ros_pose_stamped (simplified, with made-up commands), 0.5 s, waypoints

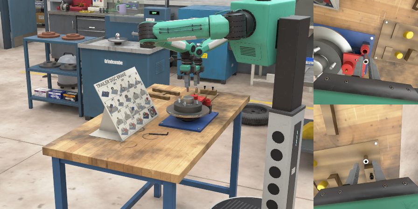R 590 -246 70, -2 -1 -100, 25 -97 0, 36. L 431 93 157, -2 -3 -100, 25 -97 3, 15. Base. Camera -921 2082 806, 59 -75 -30, -78 -62 0
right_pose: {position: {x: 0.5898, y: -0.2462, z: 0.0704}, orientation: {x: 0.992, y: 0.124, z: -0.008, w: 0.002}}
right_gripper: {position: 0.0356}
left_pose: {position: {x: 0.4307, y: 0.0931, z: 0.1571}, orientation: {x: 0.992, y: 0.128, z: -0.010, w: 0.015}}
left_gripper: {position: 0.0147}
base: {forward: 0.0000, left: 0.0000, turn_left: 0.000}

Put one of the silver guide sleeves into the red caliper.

right_pose: {position: {x: 0.5905, y: -0.2471, z: 0.0695}, orientation: {x: 0.992, y: 0.124, z: -0.008, w: 0.001}}
left_pose: {position: {x: 0.4307, y: 0.0935, z: 0.1457}, orientation: {x: 0.992, y: 0.123, z: -0.013, w: 0.012}}
left_gripper: {position: 0.0002}
base: {forward: 0.0000, left: 0.0001, turn_left: 0.000}
